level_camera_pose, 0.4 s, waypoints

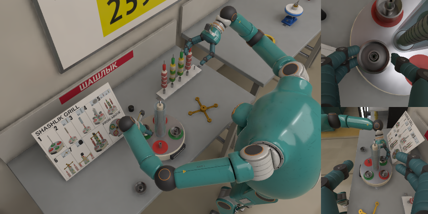R 150 881 933, -62 47 -62, -71 0 71, 74, tips 0 -46 146, 12 44 147, -12 46 146. L -82 1230 779, 26 86 44, 86 0 -50, 50, tips 0 34 145, 12 -33 146, -12 -33 146. Base. Camera 1334, 0 80 60, 100 0 0
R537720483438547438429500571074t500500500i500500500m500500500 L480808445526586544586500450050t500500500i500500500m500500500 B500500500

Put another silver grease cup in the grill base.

R537720483438547438429500571075m500501500 L480810445526586544587500450035t500487497i500511498m500510498
